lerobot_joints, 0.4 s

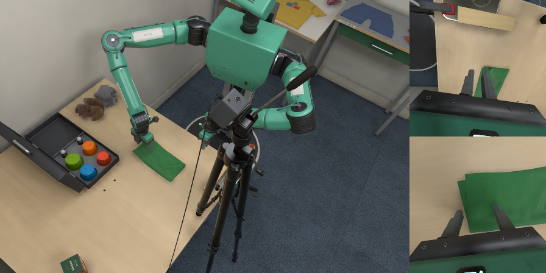R joints 89 48 -124 102 -97 54 -115, 540 -286 27, 0 4 -100, 17 99 4, 63. L joints 107 18 -121 117 -98 57 0, 477 20 170, 16 -6 -99, 97 -17 17, 16. Torso joints 621. Base. Camera 1292 260 1418, -56 -17 -81, -43 90 11
{"right_j1.pos": 89.4, "right_j2.pos": 48.0, "right_j3.pos": -124.3, "right_j4.pos": 101.7, "right_j5.pos": -97.3, "right_j6.pos": 54.1, "right_j7.pos": -114.7, "right_grip.pos": 57, "left_j1.pos": 106.6, "left_j2.pos": 17.6, "left_j3.pos": -121.4, "left_j4.pos": 117.1, "left_j5.pos": -98.2, "left_j6.pos": 57.4, "left_j7.pos": 0.4, "left_grip.pos": 15, "t1.pos": 621.0, "forward.pos": 0.0, "left.pos": 0.0, "turn_left.pos": 0.0}

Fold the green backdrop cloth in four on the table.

{"right_j1.pos": 88.8, "right_j2.pos": 47.7, "right_j3.pos": -124.3, "right_j4.pos": 101.2, "right_j5.pos": -97.5, "right_j6.pos": 53.7, "right_j7.pos": -114.7, "right_grip.pos": 57, "left_j1.pos": 106.7, "left_j2.pos": 17.6, "left_j3.pos": -121.4, "left_j4.pos": 117.1, "left_j5.pos": -98.2, "left_j6.pos": 57.4, "left_j7.pos": 0.4, "left_grip.pos": 15, "t1.pos": 620.9, "forward.pos": 0.0, "left.pos": 0.0, "turn_left.pos": 0.0}
